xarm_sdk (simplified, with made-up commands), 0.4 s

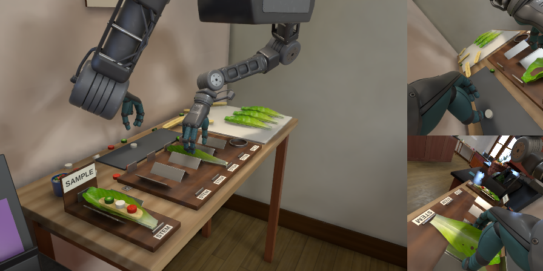R 184 -5 60, 1 0 -100, -15 99 0, 70, tips 15 0 124, 23 85 125, 6 85 125, -10 41 65. L 425 63 95, -1 0 -100, -15 99 0, 30, tips 15 -24 124, 24 -69 125, 7 -69 125, -10 -41 66. Base. Camera -430 745 479, 57 -73 -37, -78 -62 2
right.set_servo_cartesian([184.4, -5.0, 59.9, 179.8, 0.3, -171.5])
right.set_gripper_position(616)
right.move_thumb(15.1, 0.4, 123.7)
right.move_index(23.4, 84.6, 125.2)
right.move_middle(6.5, 85.4, 125.3)
right.move_ring(-10.0, 40.8, 65.3)
left.set_servo_cartesian([425.4, 62.6, 95.0, 180.0, -0.3, -171.5])
left.set_gripper_position(265)
left.move_thumb(14.9, -24.2, 124.4)
left.move_index(23.8, -69.2, 125.2)
left.move_middle(6.7, -69.1, 125.2)
left.move_ring(-9.9, -40.5, 66.5)
base.move(0.0, 0.0, 0.0)

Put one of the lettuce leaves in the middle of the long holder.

right.set_servo_cartesian([189.1, -11.1, 94.8, 179.8, 0.3, -171.5])
right.set_gripper_position(483)
right.move_thumb(15.0, 14.0, 124.0)
right.move_index(23.4, 79.7, 125.2)
right.move_middle(6.5, 80.4, 125.3)
right.move_ring(-10.0, 39.8, 66.3)
left.set_servo_cartesian([425.5, 62.6, 95.2, 179.9, -0.3, -171.5])
left.set_gripper_position(267)
left.move_thumb(15.0, -24.2, 124.4)
left.move_index(23.8, -69.0, 125.3)
left.move_middle(6.8, -69.3, 125.2)
left.move_ring(-9.9, -40.0, 66.3)
